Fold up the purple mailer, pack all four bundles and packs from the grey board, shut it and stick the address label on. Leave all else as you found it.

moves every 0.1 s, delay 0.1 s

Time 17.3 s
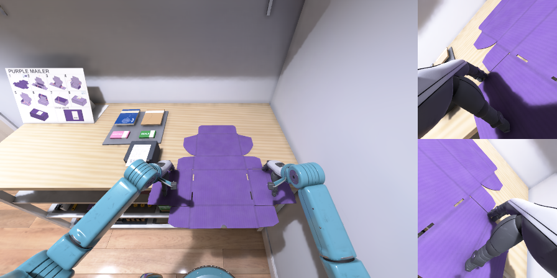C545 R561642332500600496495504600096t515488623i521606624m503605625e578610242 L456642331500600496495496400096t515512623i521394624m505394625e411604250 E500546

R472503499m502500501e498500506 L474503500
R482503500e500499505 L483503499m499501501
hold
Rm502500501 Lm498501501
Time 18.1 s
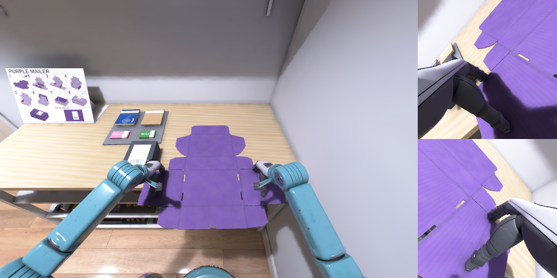C545 R553642332500600496493504600096t515489623i521605625m504604626e578610244 L448642331500600496494496400096t515511623i521396625m504395626e406601249 E500546

R502478509500483501500t500525504i500484503m500490500 L517475491504512500500t500473504i499517503m500510500
R493487505500482501500t500522503i500486503m500490500 L521485479508511501500t500475503i499517503m500511500
R485496502500482501500t500493499i500503499m500501500 L522493470511509502500t500507498i500497498m500500499
R481500502501482501500t500485497i500508498m500503500 L523496466512508502500t500514498i501491498m500499500
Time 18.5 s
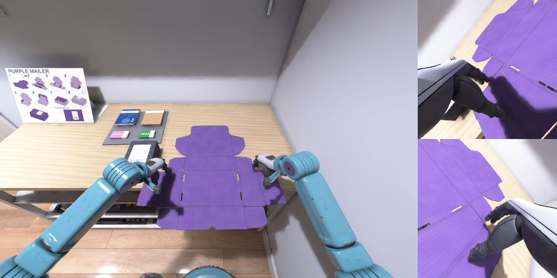C545 R552635335500600496470504595065t515512628i521589628m504594626e584607250 L455634326498600504478503403061t515486628i520413628m504406626e404601244 E500546

R479501502501482501500t500487498m500502500 L524498464512509502500t500501499i500499499m500503499
R479501502501482501500t500493498m500498500 L525498464512509502500t500505498i500499499m500504500
R479502502500482500500t500498500m499500500 L524498465512509502500t500504498i500501499m500503500
R479502501500482500500t500508501i500495501m500498500 L524498465512509502500t500505498i500500499m500504500
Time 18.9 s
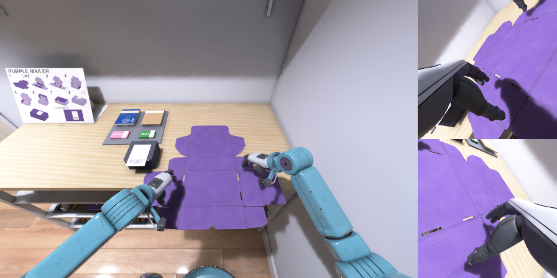C545 R543635335500600497445503584087t515496625i521598626m504597626e585605255 L466632312497597522466520408075t515497626i521407626m504407625e404603230 E500546

R478501501500482501500t500500499i500499500 L524498465511509502500t500499499i500503499m500503500e501499469
R478501501501481501500t500500499i500497500m500496500 L524499465511509502500t500496500i500504500m500505500e502498469
R478502502501481501500t500499499i500499499 L523503468512508502500t500495500i500505500e504497467
R479502502500482501500t500503499i500498499m500496499 L523510471512507501500t500494501m500502500
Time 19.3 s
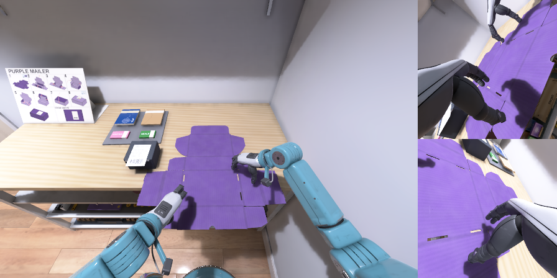C545 R534636336501600498425502566082t515497625i521595626m504594626e583603261 L476631298498592539453533418072t515497624i521410625m504411625e406602216 E500546

R479501502500482501500i500497500m500497500 L524525476513505501500t501483500i500511500m500505500
R479502501501482501500t500504500i500495500m500496500 L524537484512502501500t500497500i500503500m500503500
R479502501501482501500t500503500i500497500m500498500 L518534501508501500500t500500499i500502500
R479502501500482501500t500513501i500493500m500496500 L510522516504501500500i500498500
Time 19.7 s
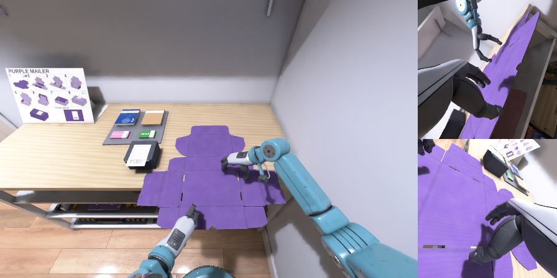C545 R525637336500600499410501543073t515502624i521590626m504590625e580600268 L486643290499584554448546428056t516488625i521417625m504415625e416603204 E500546

R479502502500482500500t500504500i500497500m500498500 L503510517502500500500
R481504501500483500500t500508500i500494500m500496500
R487511500500488501500t500498500i500501500m500499500
R492518501500494501500t500498500
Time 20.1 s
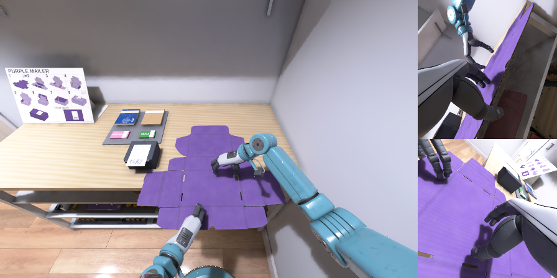C545 R517638337500600499402500519060t515510625i521585626m504586625e574597274 L488646295499582557448548429059t515490624i521416625m504415625e418605207 E500546

R496519501i500502500
R498515500e503499501
R501513499e506499501
Rt499502500m500503501
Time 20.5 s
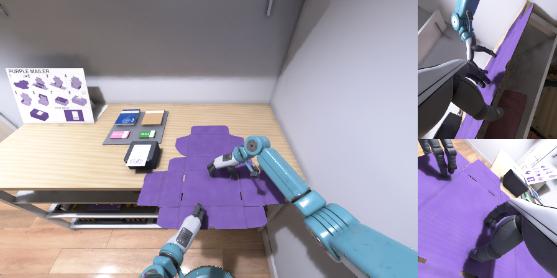C545 R515643338499600500401499516065t516505624i521586625m504585625e574597276 L488646295499582557448548429059t515490624i521416625m504415625e418605207 E500546

Ri500501500
Rt499503500
Rm499504501
Rt498504500i500502500m499505501
L499500502
Rt498505500m499505501
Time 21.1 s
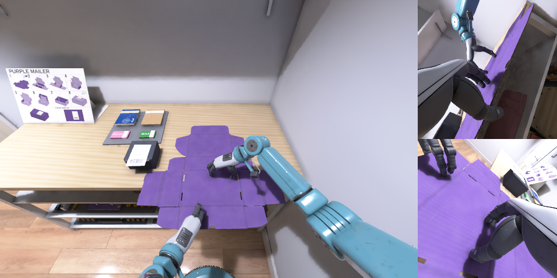C545 R515643338499600500401499516066t516505624i521586625m504585625e574597276 L487646295499582557448548429059t515490624i521416625m504415625e418605207 E500546

R502513498m499505501
Rm499506501
Rt498505500
hold
Rt498505501 L500493504
Rt497506501m499506502 L500480508
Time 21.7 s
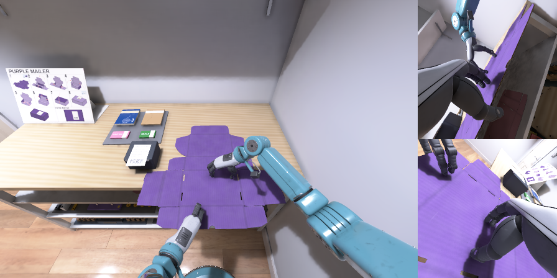C545 R515643338499600500401499516066t516506624i521587625m504586625e575597276 L487645296499582557448548429060t516491624i521416625m504415625e417605208 E500546

L500470512e491502516
Rm500506502 L500467516
L499470520499498499500t498499501i500497500m500498500
Rt499505500i500498500m501500501 L499475521497495496500
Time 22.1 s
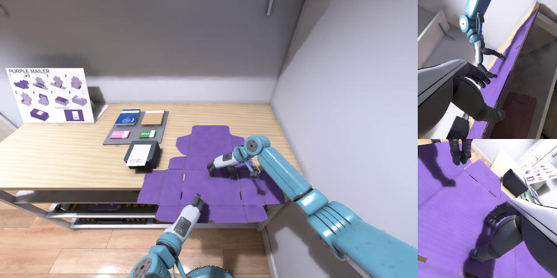C545 R515642338499600500401499517067t516506625i521588625m503587625e575597276 L487633301499583556450548428066t516496624i521416625m504415625e415606214 E500546

Rt500509500i500494500m501497500 L499480523496492495500t498499501i500495500m500495500
Rt500514500i500491500m501495500 L499484524495491494500
L498487526495491494500t498499501i500495500m500495500
Rt500511500i500496500 L498490527496491495500
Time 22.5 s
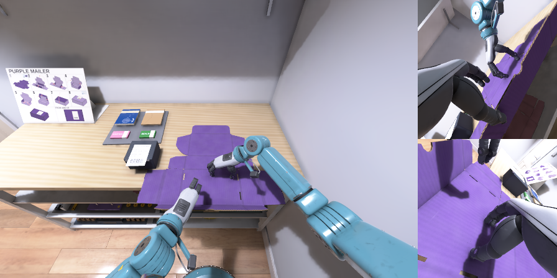C545 R515642338500600500401500517063t516506625i521583625m504586625e575597276 L486626309500586550463546420078t515503624i521410626m504410625e421609221 E500546

Rt499509500i500499500m500498500 L497494528496491495500t499497501i500495500m500495500
Rt499506500i500501500m500499500 L497497528495490495500
Rt499505500m500501500 L497500528495490495500t500495501i500495500m500495500e517504520
Rt500503500i500502500 L496504528496490495500e513503522
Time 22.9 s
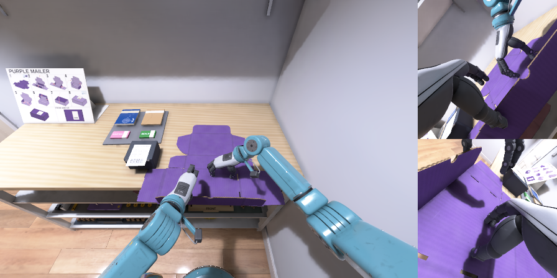C545 R515642338500600500401500517062t516507625i521583625m504585625e574596277 L485625320499590544477543412087t514507624i521405626m504405625e429612228 E500546

L496508527496491495500t501496502i500495500m500495500e507501524
Rt499502500i500503500 L496510525496491496500e503500525
L497512522496493497500t502498501i500497500m500496500e501498522
Rt499501500 L498514519497497499500e501498516
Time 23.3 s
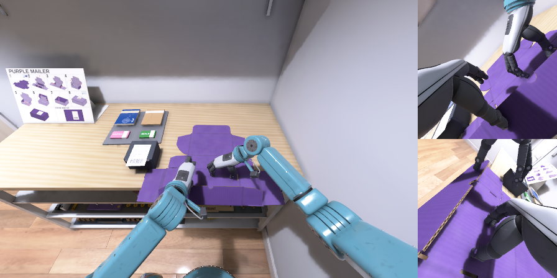C545 R515642338500600500401500517062t516507624i521583625m504585625e574596276 L483628329499592538491538408093t514508624i521399626m504400625e431612238 E500546

L499511514498499500500e501499510
hold
L499500504500501500500t502494502i500498500m500498500
Rt500501500 L500489501499502500500e496498508
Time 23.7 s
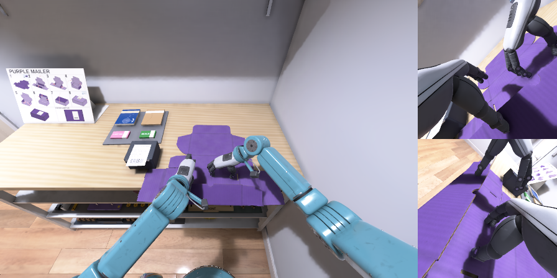C545 R515643338500600500401500517062t515507624i520583625m504585625e574596277 L483630331499594535491534407096t514513623i521398625m504398626e431611242 E500546

L502479500498503501500t502495502i500497499m500496500e495497515
L503475499497503501500e498497517
L506478502495504501500i500497499e502495522
L513485508492506501500t500498501e503491533
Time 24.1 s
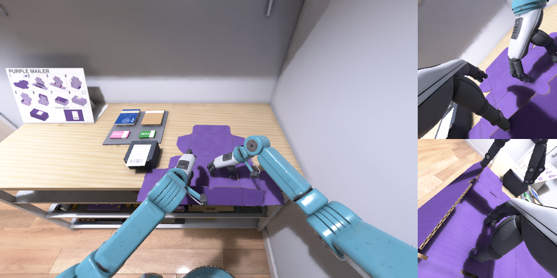C545 R515642338499600500401499516062t516507624i521583625m504585625e574596276 L484620331500595530486529405096t516509624i521395625m504394626e430610249 E500546

L513492509493506502500t500501500e502490531
L507497505496503501500t499504499
hold
hold
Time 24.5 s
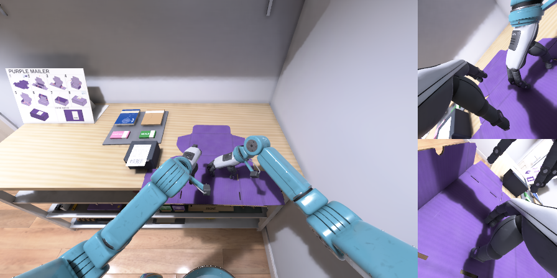C545 R515643338499600500401499516062t516507624i521583625m504585625e574596276 L488618332500597523481523405096t516511623i521395624m504394626e431607257 E500546

hold
hold
hold
R502513498e492508492
Re484511489
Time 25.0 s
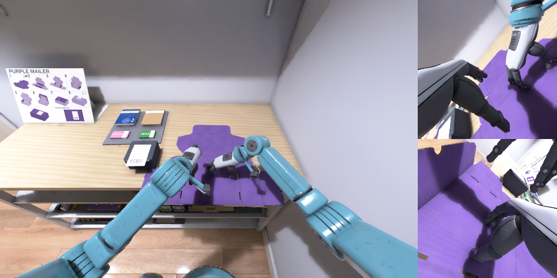C545 R515643338499600500401499516062t516507624i521583625m504585625e573597276 L488618332500597523481523405096t516512623i521395624m504394626e431607257 E500546

Re480511488
Re481510488
hold
hold
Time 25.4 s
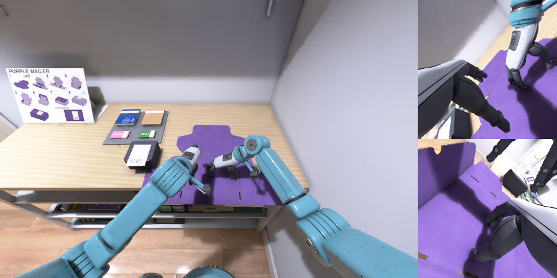C545 R515642338499600500401499516062t516506624i521582625m504585625e566600273 L488618332500597523481523405096t516512623i521395624m504394626e431607257 E500546

hold
R512494500500500506500e518499498 L499518498496504501500
R521476503500501513500i500501500m500500501e535495499 L499536494492508501500
R525467508503503516500t500502500m500498500e534495496 L499544491490510501500
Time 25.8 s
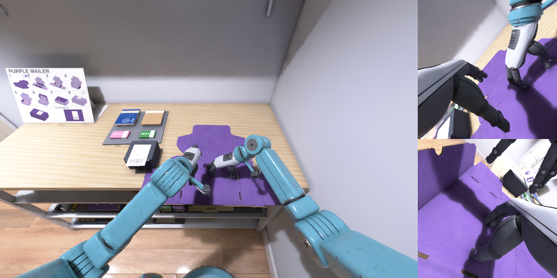C545 R518640338494600499401494516063t515508624i521585625m504586625e574599272 L488623331500598520477519404096t516512623i521395624m504394626e429607255 E500546

R524473509505506514500m500498500 L499541491491509501500
R522485510506510512500 L499534493493505501500
R521493511507512510500t500501500 L500525495495502500500
R521496511508513509500 L500514496
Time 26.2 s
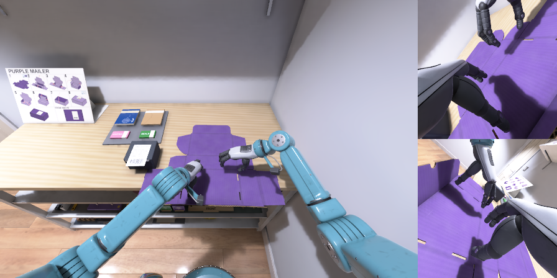C545 R526630342475597509407474525060t515509624i521584625m504584625e581601267 L487639327500600508468507406096t516512623i521395624m504394626e426607253 E500546

R520497511509513509500 L499505499499500500500
R520499512509513509500
R521499513509514509500t500501500i500499500
R521499512509514508500m500499500
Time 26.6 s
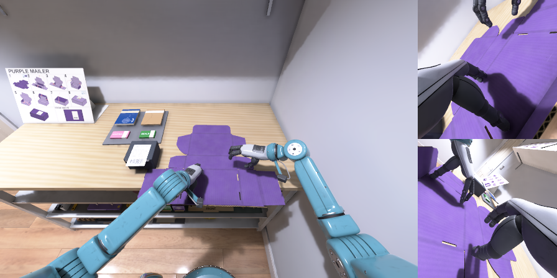C545 R534629348466590526417458538059t515510624i521584625m504584625e583604259 L487641327500600506467506406096t516512623i521395624m504394626e426608253 E500546

R520499512509513508500m500499500
R520499512508513509500
R520499512508513509500t500501500i500499500
R519499512509513509500
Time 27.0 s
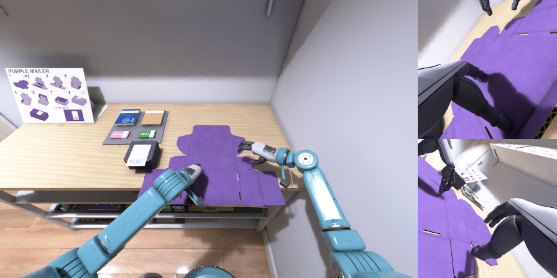C545 R543628354462581544432443547058t516510624i521583625m504583625e581607253 L487641327500600506467506406096t516512623i521395624m504394626e426608253 E500546

R519499512509513509500
R519499512509514509500m500499500e491505493
R518500512508513508500e495503494 L500500499501500500500
R511508507e500501498 L500500498506500500500
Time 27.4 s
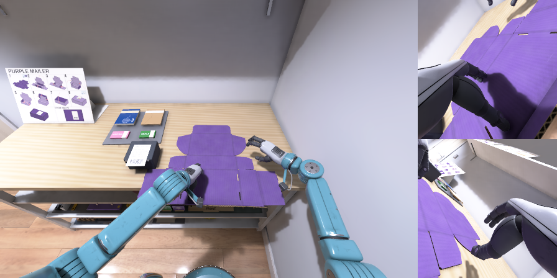C545 R551627360462569561450429550057t516511624i521582625m504583625e577608250 L487641327500600506467506406096t516512623i521395624m504394626e426608252 E500546

R504515502502502501500e503499501 L500501496512500500500
R499519500501499500500e502499503 L500502495516500499500
R499518500e501498504 L500502494516500499500
R498512500 L500503495516500500500
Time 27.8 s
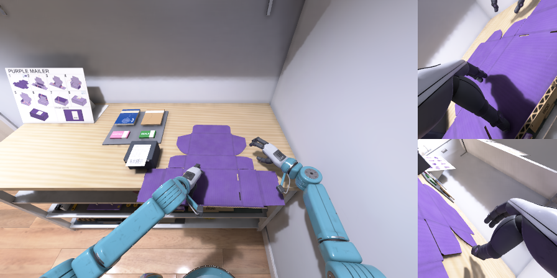C545 R553633361462566564454426549056t516511624i521582625m504582625e578608251 L487641326501597524468523408096t515512623i521395624m504394626e423609244 E500546

L500503495516500500500
L500503495517500499500
L500503495516500499500
L500502497510500500500
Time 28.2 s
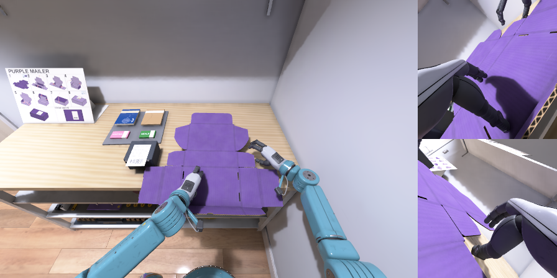C545 R553635361462566564454426549056t516511624i521582625m504582625e578608251 L487641325501589546468543416096t515512623i521395624m504394626e424611233 E500546

hold
L500501500
hold
R499500500500498500500t499499500i500502500m500501500
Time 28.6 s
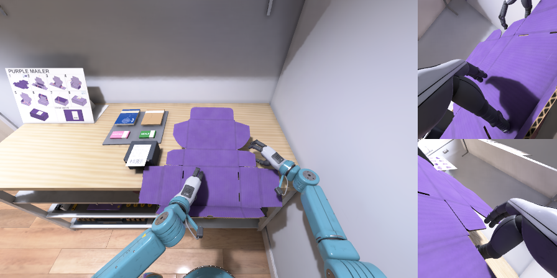C545 R553635361462567564454426549056t516511624i521582625m504582625e578608251 L487642324501586551468548419096t515512623i521395624m504394626e424611231 E500546

R494499500500492500500
R488499500500486500500t500498500m500502500
R485498499500483500500
R485499499499482500500t500498500i500501500m500502500
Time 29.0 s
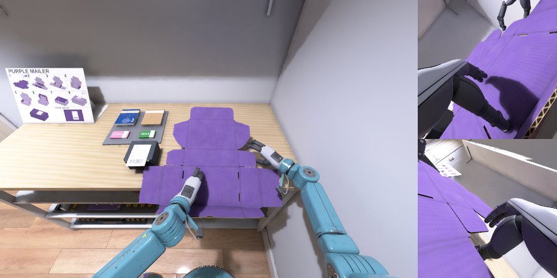C545 R549634361453566558447426542059t515510624i521584625m504584625e580605257 L487642324501586550468548418096t515512623i521395624m504394626e424611231 E500546

R485500499499482500500
R485501499500483500500t500501500i500499500m500499500 L500501501499500500500
R490500499500488499500 L500500503493500500500t501500500
R495498500499494498500t500504500i500497500 L500498505486500500500e496498526
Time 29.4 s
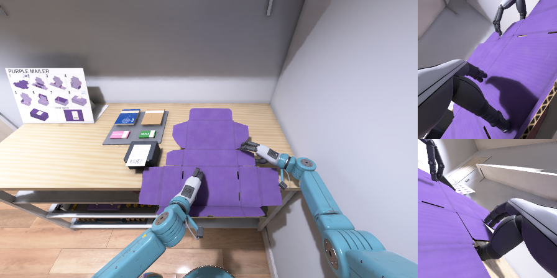C545 R542634360440566545439426528060t515509624i521584625m504584625e580600268 L487642324501587549468546417096t515512623i521395624m504394626e424611233 E500546

R498497500498497498500t500507500i500496500m500498500 L501496505482500500500e497497531
R498497499499497498500t500510500i500494500m500497500 L502496504481500500500e502496531
R498497499499497498500t501510500i500494500m500496500 L502497504481500500500t501500500
R498498499499498498500t501510499i500493500m500495500 L501498504481500500500t500499500
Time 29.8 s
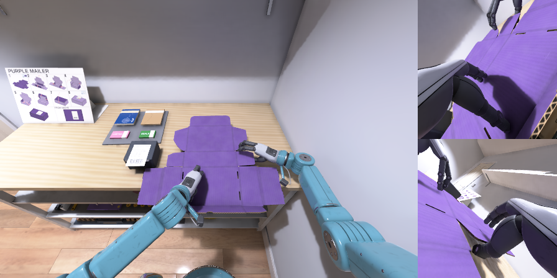C545 R541633359440569541435428525048t515517624i521579625m504581625e581599269 L488641325501597525468524408096t516513623i521395624m504394626e424609246 E500546

R499498500t500496500i500502500m500499500 L501499504481500500500t499500500
Rt499492500 L501501504481500501500
Rt499491500m500501500 L500505504481500501500
R499499500500499498500t499494500 L500508504482500500500
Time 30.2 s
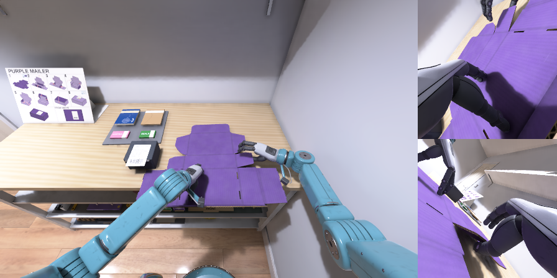C545 R541633359441570539434430525050t515514624i521579625m504579625e581599269 L488641326500600497468497405096t515512623i521395624m504393625e429607257 E500546

R492494500498497493500 L500506502488500500500
R484490501496494487500t500500501
R479489502495493483500 Lm501498501
R477491502496493482500t501504500 Lm502498501
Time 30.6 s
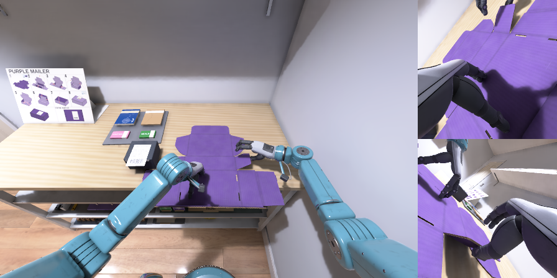C545 R537630359448579534423440523056t514509624i521579625m504579625e583597272 L488641327500599486468487406096t515513623i521395624m503395624e430606260 E500546

R474494501497492483500t502505500
R472497501498491484500t502505500
R469503501498493486500t501505500
R467509501498496487500 Lm502498502
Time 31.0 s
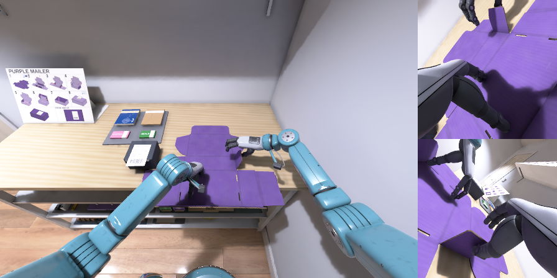C545 R526629359466591526409462515052t515512625i521579625m504579625e580593279 L488641327500599487468488406096t515513623i521395624m503395624e430606260 E500546

R469516501498499488500t500504499 Lm502497502
R473521502499501490500
R480523502499501492500t501503500 L499510498
R488519501499501494500t500501500 L499509498496501501500t500498501i500502501m501500501
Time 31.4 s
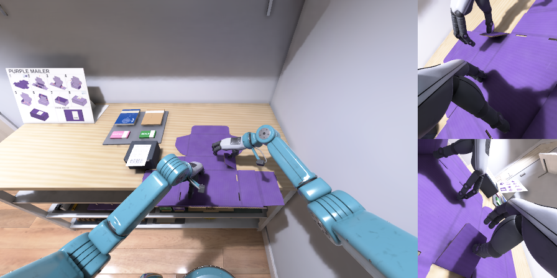C545 R515636359481596523404478515049t515515624i521579625m504579625e572592282 L488640327500599487468488406096t515513623i521395624m504395626e430606260 E500546

R503500501500500501500i500499500m500499500 L500501498500506500500t501494502i500503501m501501500
R515481500501499507500t500503500i500498500m500497500 L502493498505511499500t501487503i500508502m500504500
R520479499502499508500t500504500m500499500 L505491502505515499500t501477504i500515503m500510500
R517487498501499506500t501512498i500493499m500497499 L507494505502517499500t500478503i500515503m500510500
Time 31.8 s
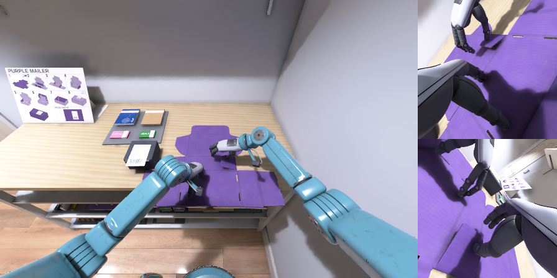C545 R517634359479595523404475514046t515517624i521578625m504578625e576592280 L489639326500600492458493409089t516503625i521401626m504397626e427605260 E500546

R515493500500499505500t502522496i500486498m500493499 L508499507501518499500t499507498i500496499m500501500
R515494501500498503500t502522495i500485498m500492499 L508501507501518499500t499510498i500494498m500499500
R513496500499498499500t501517496i500488498m500491499 L508501507501518499500t500503499i500498499m500501500
R510498500497498495500i500492499m500493499 L509501507501518499500t500503499i500499499m500502500
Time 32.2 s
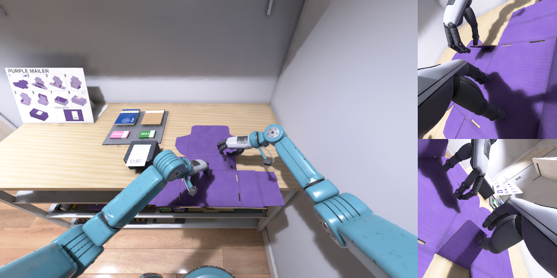C545 R523630358473594523405470512014t517538620i521564623m504570624e579592280 L492638329499600494436495423082t515500626i521404626m504402626e425602266 E500546

R508499501496498492500t500506499i500494499m500493499 L509501507501518499500t500500499i500499500
R508500502495497491500t500506498i500494498m500494499 L509501506501518499500t500493501i500504501m500503500
R509501502496497492500t500504499 L509501506501518499500t500501499i500502499m500502499
R509501502496498492500t500503499i500494498 L509501507501517498500t500496500i500502500m500502500
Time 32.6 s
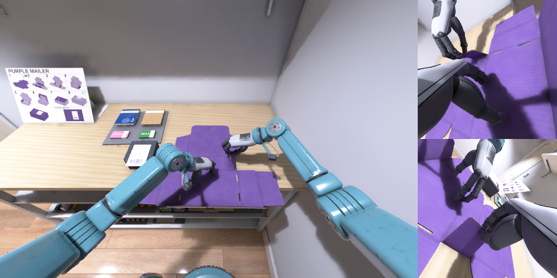C545 R527630359483597517402481510000t517546619i521559623m504563623e580587285 L496639332499600496418497443075t515496626i521407627m504405626e426598272 E500546

R510502501496498491500t500503499 L509501507501517498500t500506499i500495499m500502500
R510504501495498491500t501509497i499488497m500494499 L509502507501518499500t500500499i500501499m500504500
R510505502495497491500t501512495i499486495m500492498 L509502506501518499500i500502499m500503500
R509505502496497492500t501513495i499484494m501492498 L508502506501517499500i500503500m500503500
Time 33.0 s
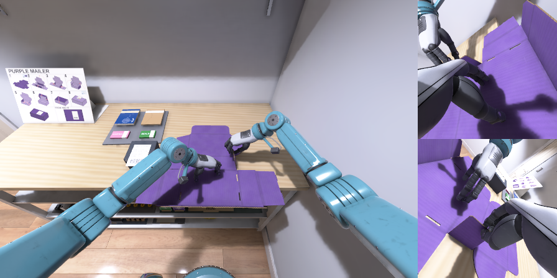C545 R531629359494599511401493507000t517547618i521559623m504561623e579583289 L500639335500600498406499467075t515498625i521407626m504409625e430594279 E500546

R507506501497499495500t502514494i500483493m501492497 L506507505501514500500t500498500i500501500
Rt501512495i500484494m500493498 L505512505501510500500t500491501i500507501m500504500
Rt501510496i499487495m500494498 L503515503t500498500i501500500m500501500
Rt500508497i498489496m500496499 L501514501t500501500i500501500m500499500
